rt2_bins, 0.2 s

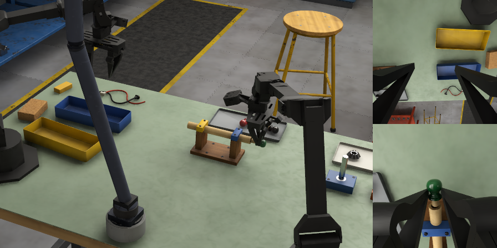R 452 -166 83, 2 1 -100, -99 -10 -2, 20. L 276 264 266, 1 -2 -100, 3 100 -2, 66. Camera -1017 -684 1049, 76 39 -51, 48 -88 4

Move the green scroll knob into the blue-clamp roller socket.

0 128 129 128 128 128 128 195 128 128 128 128 128 128 0
